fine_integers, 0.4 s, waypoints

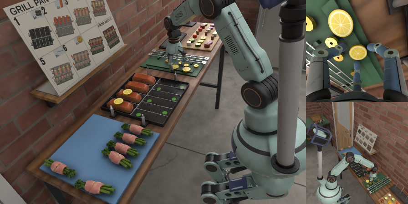R 378 -349 29, 0 0 -100, 96 29 0, 59, tips 0 -37 146, 32 19 147, -33 19 147. Base. Camera 132 789 692, 27 -74 -62, -96 -26 -10
37771,-34886,2868,18739,25196,-34,5894,0,-3743,14647,3221,1859,14699,-3281,1872,14672,0,0,0

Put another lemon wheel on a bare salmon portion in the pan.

37773,-34891,2890,18738,25193,-35,4303,0,-2989,14687,2492,1432,14698,-2630,1528,14655,-2,8,0
